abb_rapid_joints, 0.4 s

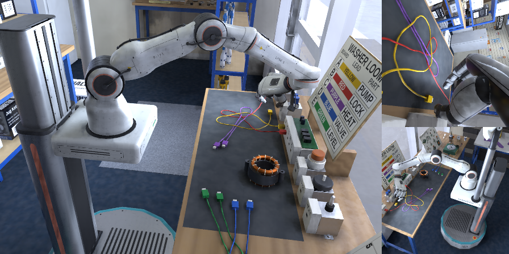R joints -18 61 59 -97 -97 38, 655 403 922, 20 60 -78, -92 38 5, 26, tips 21 33 177, 21 100 178, 9 62 105, -14 57 94, -31 55 85. Torso joints 573. Base. Camera 434 -894 1555, -9 85 -52, 99 12 3
MoveAbsJ [-17.6,60.7,58.9,-97.2,-97.5,37.9], vmax, fine, tool0;
g_MoveTo 26.4;
Set_thumb [20.9,33.4,176.8];
Set_index [21.3,100.4,177.9];
Set_middle [9.2,61.7,104.7];
Set_ring [-14.2,56.9,93.6];
Set_little [-30.5,55.3,84.9];
Set_torso [573.5];
Set_base [0.0,0.0,0.0];

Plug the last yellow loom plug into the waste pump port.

MoveAbsJ [-17.8,59.4,68.3,-92.5,-84.2,25.0], vmax, fine, tool0;
g_MoveTo 13.1;
Set_thumb [21.6,35.4,176.3];
Set_index [21.7,97.4,178.5];
Set_middle [9.2,61.7,106.0];
Set_ring [-14.2,57.1,93.9];
Set_little [-30.1,55.6,84.7];
Set_base [0.0,0.1,0.0];
